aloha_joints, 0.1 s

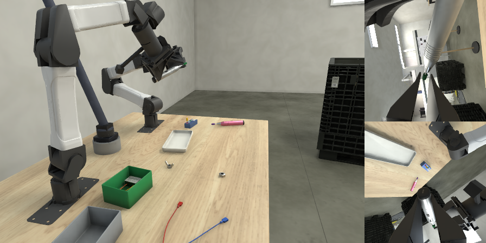R joints 68 4 76 57 84 23, 181 87 1083, 16 66 -73, -76 56 33, 21. L joints 17 -74 146 16 84 69, 255 181 1121, 92 -38 3, 16 33 -93, 17. Camera 502 -760 1194, -25 92 -30, 97 25 -3
[0.288, -1.287, 2.547, 0.285, 1.467, 1.199, 0.23, 1.183, 0.073, 1.327, 0.999, 1.472, 0.402, 0.28]

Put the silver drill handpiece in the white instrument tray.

[0.289, -1.288, 2.547, 0.286, 1.466, 1.199, 0.41, 1.183, 0.073, 1.333, 0.987, 1.477, 0.402, 0.14]
